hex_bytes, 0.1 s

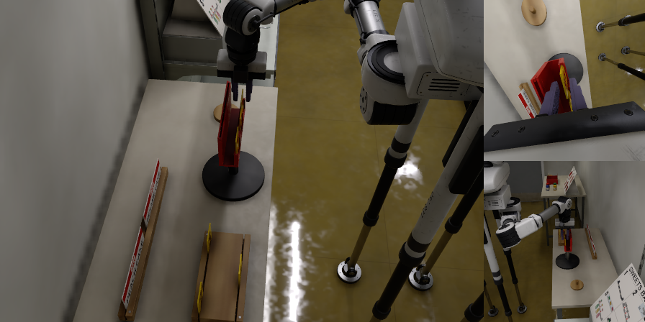R 7 845 912, 0 100 -1, 100 -1 -9, 20. Base. Camera 1845, 1 77 64, 100 -1 0

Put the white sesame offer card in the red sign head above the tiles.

7E37E86F6800800800D21800800800
